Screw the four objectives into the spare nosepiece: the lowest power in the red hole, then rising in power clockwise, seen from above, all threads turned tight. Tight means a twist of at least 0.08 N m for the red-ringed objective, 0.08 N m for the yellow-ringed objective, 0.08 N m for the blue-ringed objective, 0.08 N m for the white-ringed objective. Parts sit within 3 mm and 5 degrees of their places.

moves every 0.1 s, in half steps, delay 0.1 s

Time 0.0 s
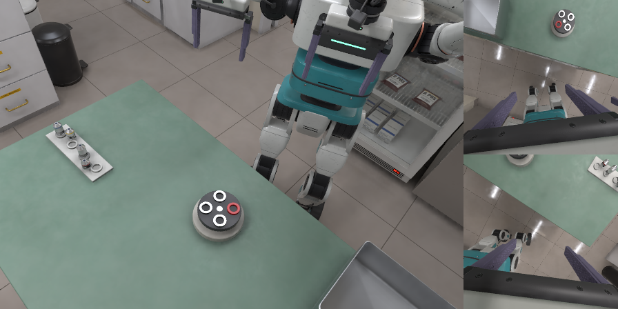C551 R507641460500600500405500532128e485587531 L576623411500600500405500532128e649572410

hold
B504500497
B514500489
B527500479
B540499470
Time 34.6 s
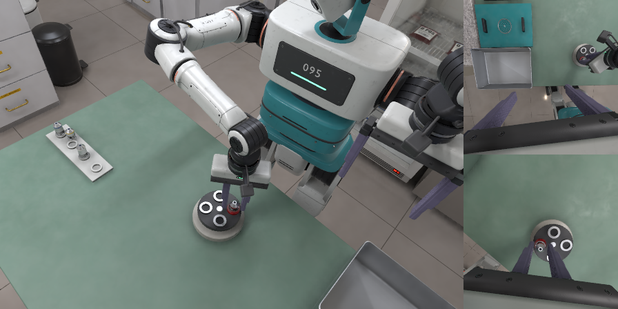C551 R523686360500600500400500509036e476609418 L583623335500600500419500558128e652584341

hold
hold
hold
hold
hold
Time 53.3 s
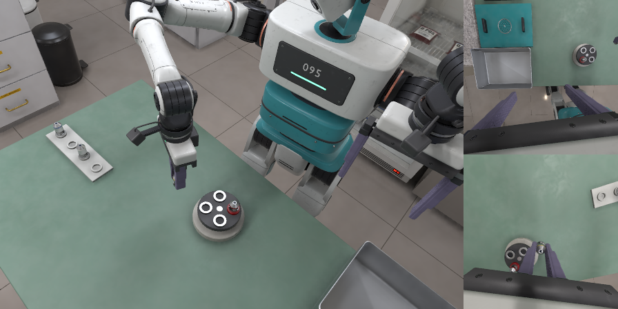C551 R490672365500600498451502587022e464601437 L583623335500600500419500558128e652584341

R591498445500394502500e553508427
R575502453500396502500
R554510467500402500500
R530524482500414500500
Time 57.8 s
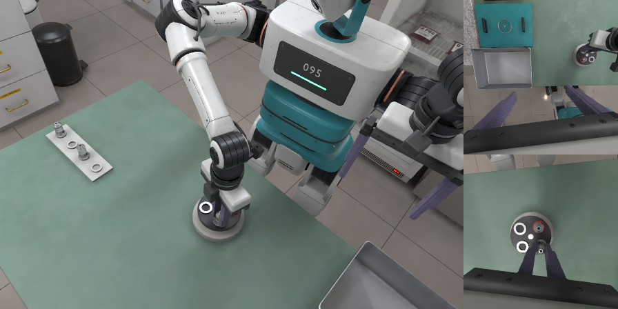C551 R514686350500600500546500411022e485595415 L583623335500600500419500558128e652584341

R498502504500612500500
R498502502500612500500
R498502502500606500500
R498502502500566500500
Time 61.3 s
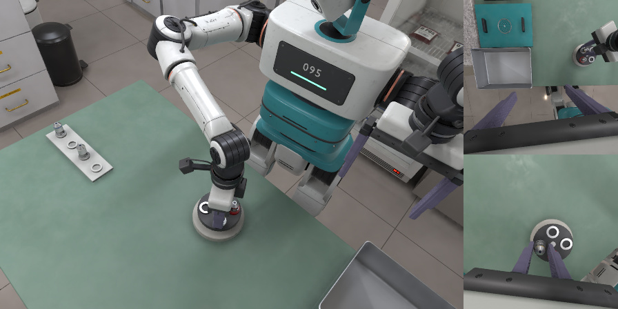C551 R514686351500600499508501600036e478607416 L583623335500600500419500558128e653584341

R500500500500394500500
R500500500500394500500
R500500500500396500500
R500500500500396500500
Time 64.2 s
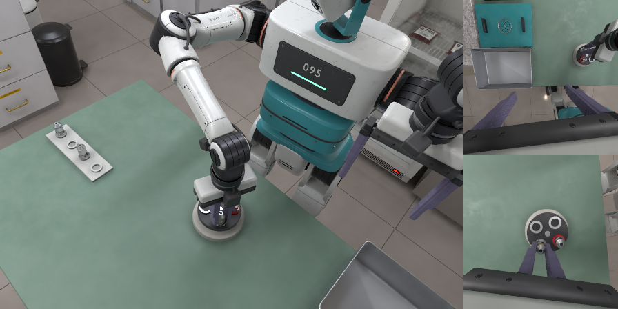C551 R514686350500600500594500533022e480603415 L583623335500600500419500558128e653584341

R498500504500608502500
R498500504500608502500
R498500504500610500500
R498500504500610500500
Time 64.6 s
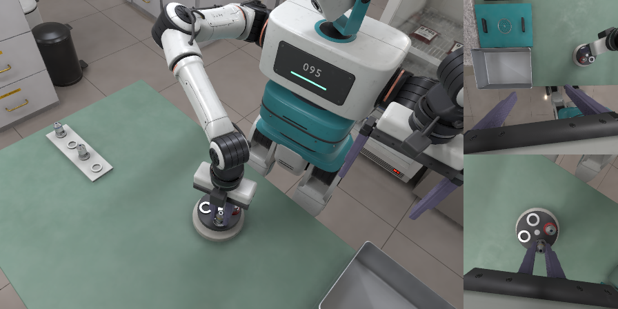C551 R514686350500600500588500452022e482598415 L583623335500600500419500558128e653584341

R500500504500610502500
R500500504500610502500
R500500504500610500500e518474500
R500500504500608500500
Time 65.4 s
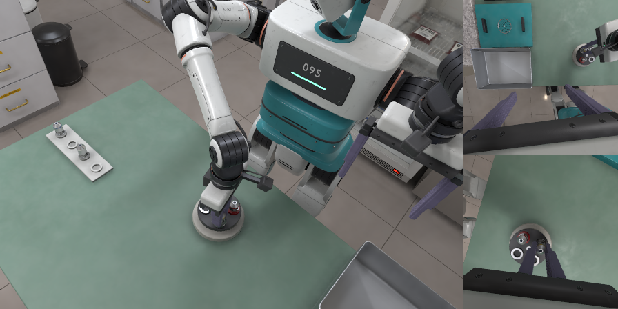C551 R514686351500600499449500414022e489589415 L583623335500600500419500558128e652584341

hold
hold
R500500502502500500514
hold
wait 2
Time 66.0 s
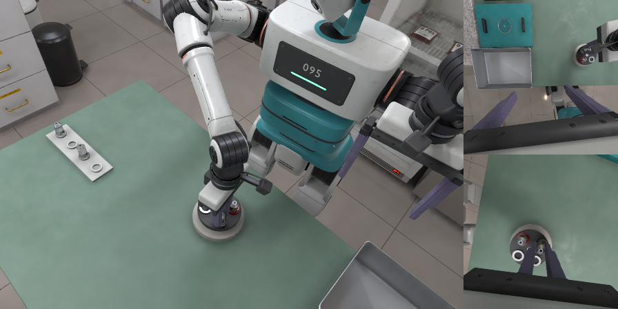C551 R514686351500600500446500416022e489589415 L583623335500600500419500558128e652584341

hold
hold
R500500498500474500500
R500500498500430500500
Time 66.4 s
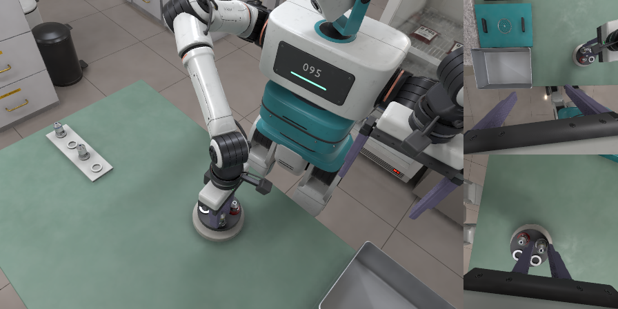C551 R514686351500600500446500416036e489589415 L583623335500600500419500558128e652584341

R500500500500402500500
R500500500500394500500
R500500500500392500500
R500500500500392500500
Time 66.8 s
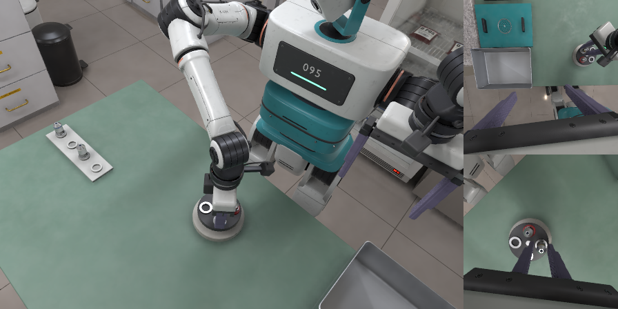C551 R514686351500600500520500402036e485594415 L583623335500600500419500558128e653584341

R500500500500392500500e488514502
R500500500500392500500
R500500500500392500500
R500500500500392500500
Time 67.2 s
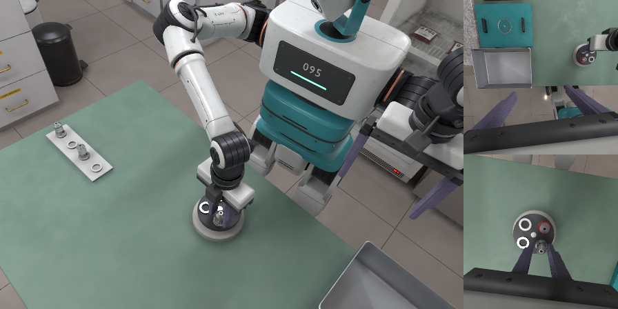C551 R514686351500600500580501440036e483597415 L583623335500600500419500558128e653584341

R500502500500392498500
R500500500500392500500
R500500500500392500500
R500500500500392500500e496510500
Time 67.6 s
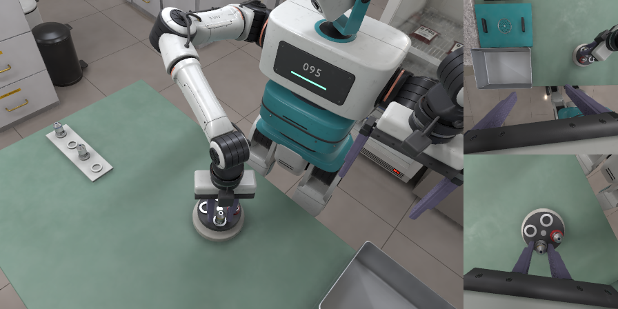C551 R514686351500600500598500519036e480602416 L583623335500600500419500558128e653584341

R500500498500392500500
R500498500500392500500
R500500500500392500500
R500502500500392500500
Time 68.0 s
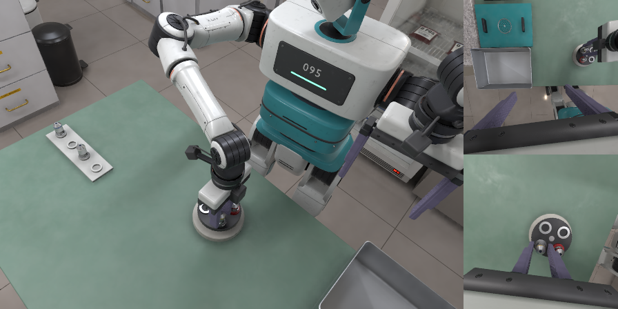C551 R514686351500600500551500586036e479605416 L583623335500600500419500558128e653584341

R500502500502392500500
R500500500502392500500
R500500500500392500500e498506500
R500500500500392500500
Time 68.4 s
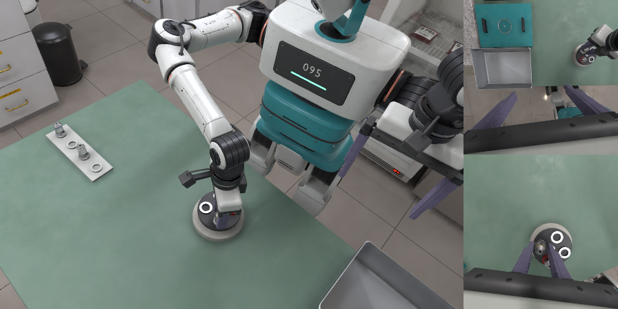C551 R514686351500600500471500596036e478608416 L583623335500600500419500558128e653584341

R500500500500392500500
R500500500500392500500
R500500500500418500500
R500500500500462500500
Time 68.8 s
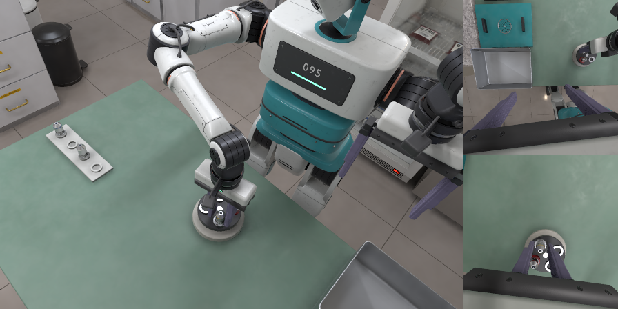C551 R514686351500600500409500542036e477610416 L583623335500600500419500558128e653584341

R500500500
hold
hold
R500500500500500500464
hold
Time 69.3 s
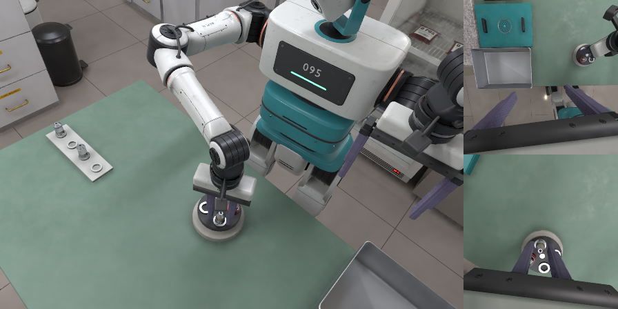C551 R514686351500600500404500526036e477611416 L583623335500600500419500558128e653584341

hold
hold
hold
hold
R498500500500526502500
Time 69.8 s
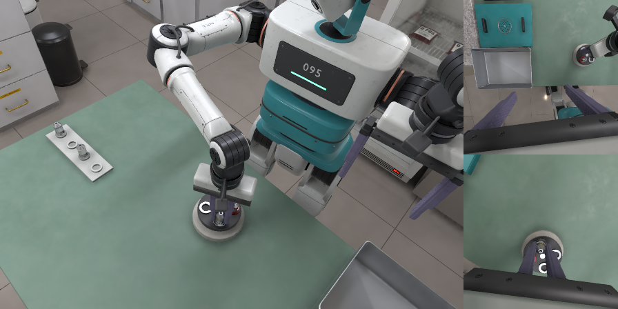C551 R514686351500600500403500526022e477611416 L583623335500600500419500558128e653584341

R498500500500570502500
R498500500500598500500e504484500
R498500500500608500500
R496500500500608500500
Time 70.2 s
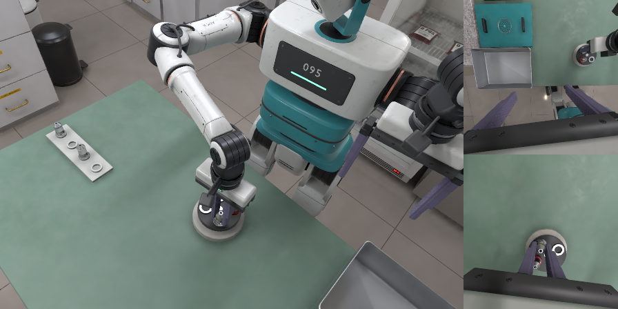C551 R514686351500600500425500566022e478609416 L583623335500600500419500558128e653584341

R496500502500608500500
R496500502500610500500
R496500502500610500500
R496500502500608500500e506482500
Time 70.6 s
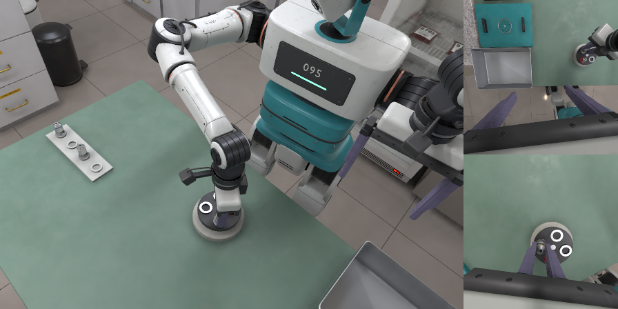C551 R515686351500600500498500600022e478607416 L584623335500600500419500558128e653584341

R496500502500608500500
R496500502500610500500
R496500504500610500500
R496500504500608500500
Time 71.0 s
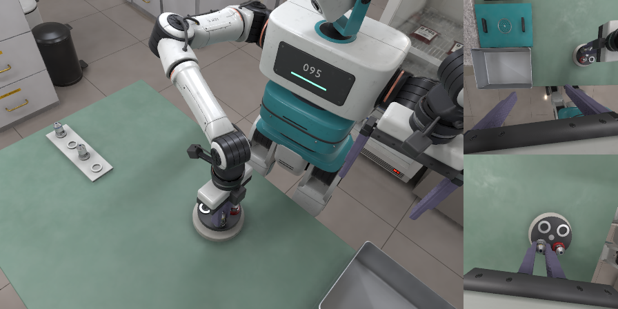C551 R514686350500600500573500568022e480604416 L583623335500600500419500558128e652584341

R498500504500608500500e506480502
R498500504500610500500
R498500504500610500500
R498500504500608500500
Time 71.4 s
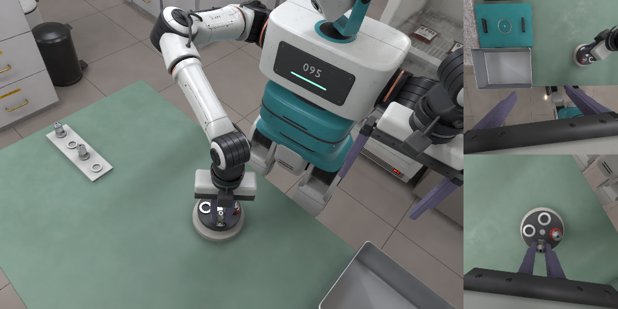C551 R514686350500600500600500491022e481600415 L583623335500600500419500558128e652584341

R498500504500608500500
R498500504500608500500e514474500
R500500504500608500500
R500500504500608500500
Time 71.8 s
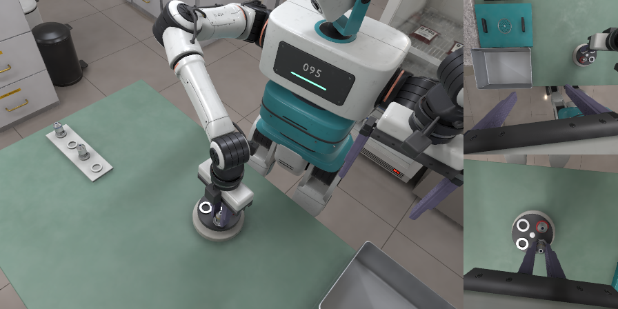C551 R514686350500600500561500420022e484596415 L583623335500600500419500558128e652584341

R500500504500610500500
R500500502500610500500
R500500502500608500500
R500500502500582500500
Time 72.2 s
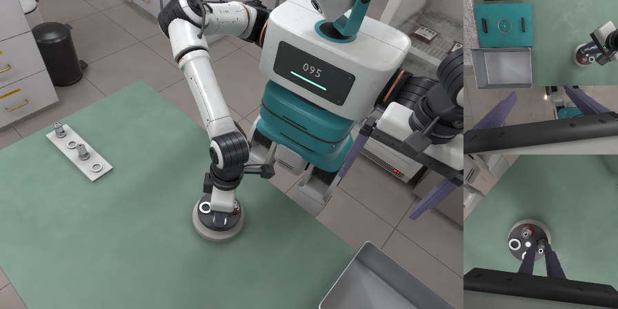C551 R514686351500600500481500402022e487592415 L583623335500600500419500558128e653584341

R500500502500538500500
R500500502500510500500
hold
hold
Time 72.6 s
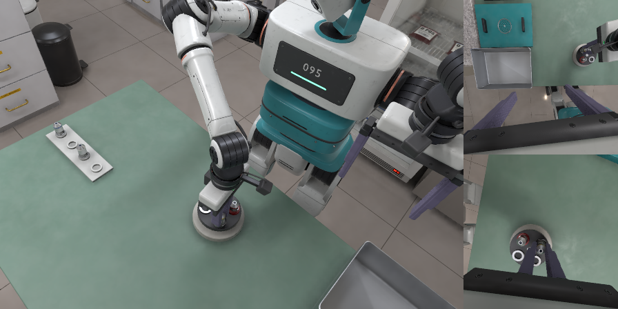C551 R514686351500600500446500416022e489590415 L583623335500600500419500558128e653584341

R500500502500498500514
hold
hold
hold
hold
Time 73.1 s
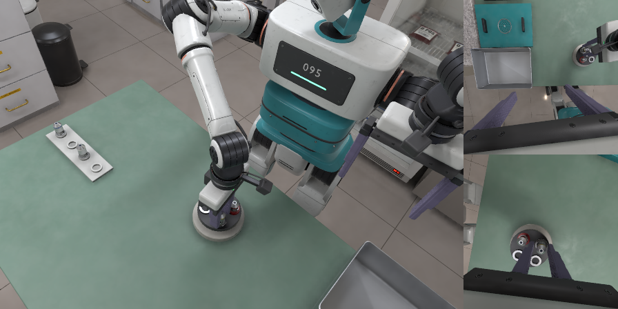C551 R514686351500600500446500416036e489589415 L583623335500600500419500558128e653584341

hold
R500500498500476500500
R500500500500432500500
R500500500500402500500
R498498500500392500500
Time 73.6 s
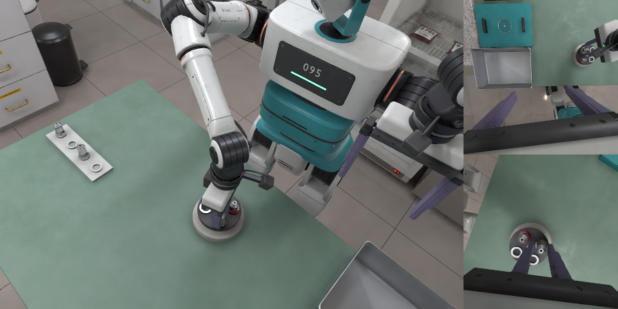C551 R514686351500600500468500405036e487591415 L583623335500600500419500558128e653584341

R500500500500392500500
R500500500500392500500
R500500500500392500500e490516500
R500500498500392500500
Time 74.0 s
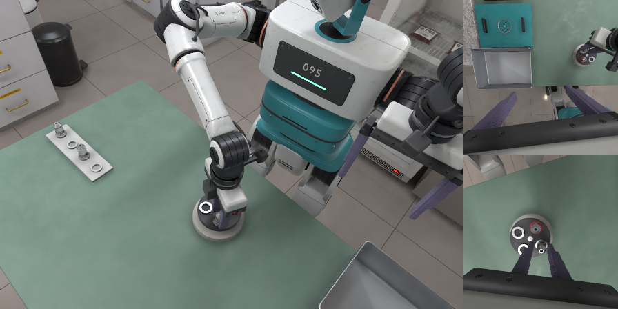C551 R514686351500600500549500413036e484596416 L583623335500600500419500558128e653584341

R500500500500392500500
R500500500500392500500
R500500500500392500500
R502500500500392500500
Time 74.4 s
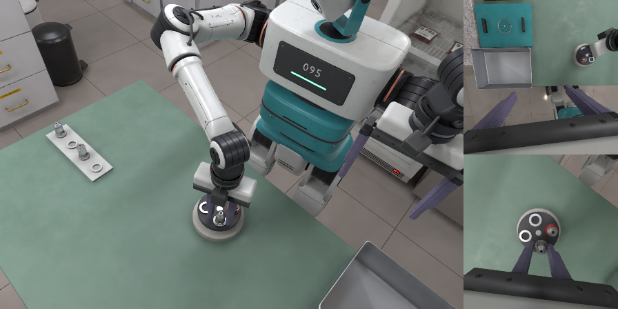C551 R514686351500600500598500478036e481600416 L583623335500600500419500558128e653584341

R500500500500392500500e494512500
R500500500500392500500
R500502500500392500500
R500500500502392500500
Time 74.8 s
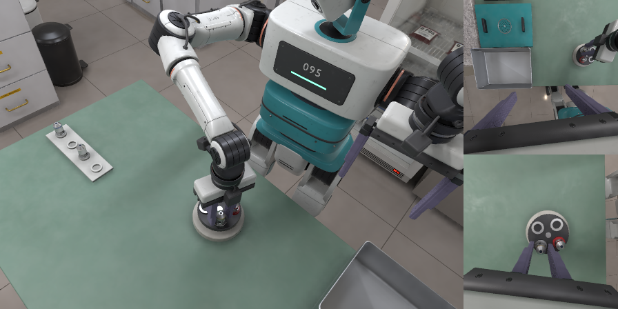C551 R514686351499600500582501558036e480603416 L583623335500600500419500558128e653584341

R500500500502392500500
R500500500500392500500e498506500
R500500500500392500500
R500500500500392500500
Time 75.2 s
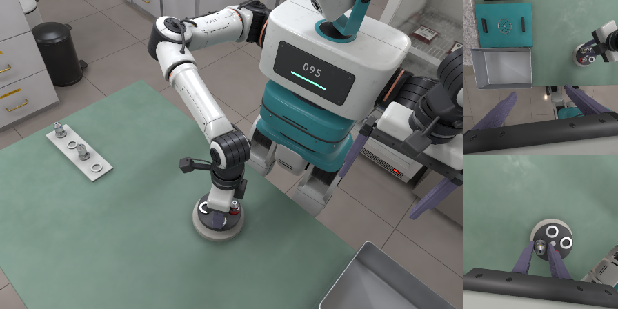C551 R514686351499600500512500599036e479606416 L583623335500600500419500558128e653584341

R500500500500392500500
R500500500500392500500
R500500500502392500500
R500500500502392500500
